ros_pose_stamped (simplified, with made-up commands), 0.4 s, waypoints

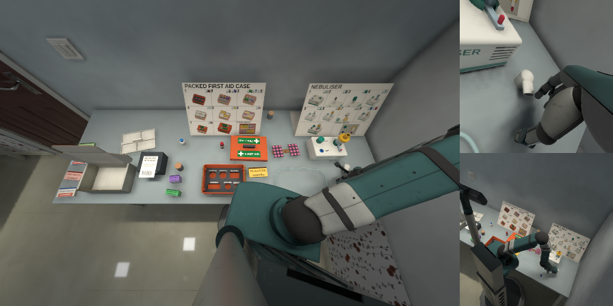R 372 -323 37, 0 0 -100, 67 -74 0, 42, tips 15 8 124, 15 85 125, 6 44 75. Base. Camera -3 190 822, 38 12 -92, 29 -96 0
pose: {position: {x: 0.3719, y: -0.3231, z: 0.0365}, orientation: {x: 0.933, y: 0.359, z: 0.000, w: 0.000}}
gripper: {position: 0.0419}
thumb: {thumb_x: 0.0148, thumb_y: 0.0077, thumb_z: 0.1244}
index: {index_x: 0.0149, index_y: 0.0854, index_z: 0.1254}
middle: {middle_x: 0.0063, middle_y: 0.0438, middle_z: 0.0747}
base: {forward: 0.0000, left: 0.0000, turn_left: 0.000}

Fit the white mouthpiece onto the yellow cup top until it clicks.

pose: {position: {x: 0.3779, y: -0.3289, z: 0.0626}, orientation: {x: 0.951, y: 0.307, z: 0.041, w: -0.004}}
gripper: {position: 0.0422}
thumb: {thumb_x: 0.0149, thumb_y: 0.0077, thumb_z: 0.1244}
index: {index_x: 0.0149, index_y: 0.0856, index_z: 0.1254}
middle: {middle_x: 0.0063, middle_y: 0.0438, middle_z: 0.0749}
